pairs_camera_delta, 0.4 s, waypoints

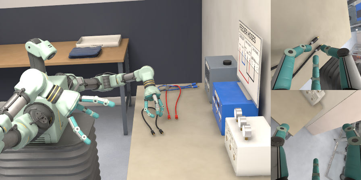R -126 101 1227, 82 53 23, 20 12 -97, 142, tips 0 -82 147, 71 41 147, -71 41 147. L 109 122 1880, 21 90 -39, 12 -42 -90, 27, tips 0 22 146, 19 -11 146, -18 -11 146. Base. Camera 880, -6 -93 -36

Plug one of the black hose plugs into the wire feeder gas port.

R: position x=+0 y=+0 z=+0 | L: position x=+19 y=+51 z=-36 rotation rx=+14.3 ry=-1.1 rz=+2.8 grip=+1 thumb thumb_x=+0 thumb_y=+0 thumb_z=+0 index index_x=+0 index_y=+0 index_z=+0 middle middle_x=+0 middle_y=+0 middle_z=+0 | base forward=+0 left=+0 turn_left=+0.0
